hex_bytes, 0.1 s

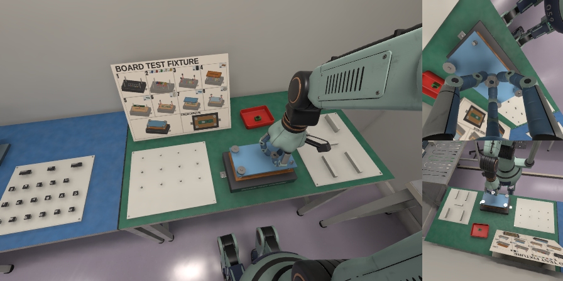R 196 491 277, -1 100 -1, -87 -2 -50, 20, tips 0 -19 145, 14 9 145, -16 10 145. Base. Head -10 56. Camera 643, 0 83 56, 100 0 0

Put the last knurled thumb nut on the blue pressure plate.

89774A8358037F3689F62800800800800800800800800800800800800800800
